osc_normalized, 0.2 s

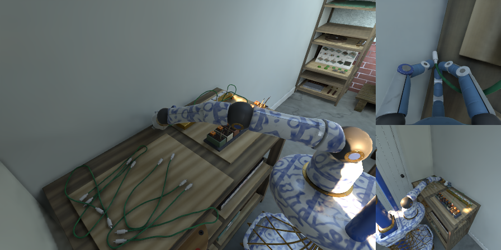R 827 164 860, 68 -30 -67, -61 27 -74, 8, tips 0 -19 147, 7 4 147, -7 4 147. Base. Camera 96 661 1537, 55 -55 -63, -72 -69 -3

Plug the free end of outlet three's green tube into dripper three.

[0.000, 0.000, 0.000, 0.000, 0.000, 0.000, 0.90, 0.000, 0.000, 0.000, 0.000, 0.000, 0.000, 0.000, 0.000, 0.000, 0.000, 0.000, 0.000]
